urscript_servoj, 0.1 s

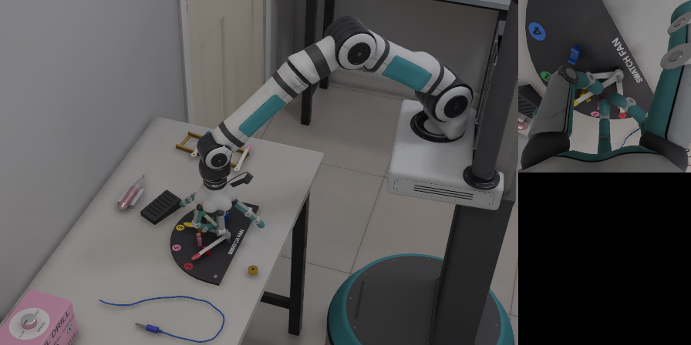R joints -34 47 82 0 50 -49, 577 355 848, 1 0 -100, 11 99 0, 18, tips 0 -17 133, 110 -35 132, 10 14 133, -10 14 133, -110 -36 131. Torso joints 648. Base. Camera 118 1764 2300, 18 -74 -65, -97 -24 0
servoj([-0.6003, 0.8187, 1.4378, -0.0018, 0.8727, -0.8617])
rq_move(225)
set_thumb([0.000, -0.017, 0.133])
set_index([0.110, -0.035, 0.132])
set_middle([0.010, 0.014, 0.133])
set_ring([-0.010, 0.014, 0.133])
set_little([-0.110, -0.036, 0.131])
set_torso([0.648])
set_base([0.000, 0.000, 0.0000])

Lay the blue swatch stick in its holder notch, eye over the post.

servoj([-0.5724, 0.7377, 1.5039, -0.0013, 0.8421, -0.8200])
rq_move(224)
set_thumb([0.000, -0.018, 0.133])
set_index([0.112, -0.036, 0.129])
set_ring([-0.010, 0.014, 0.132])
set_little([-0.112, -0.036, 0.129])
set_base([0.000, 0.000, 0.0002])
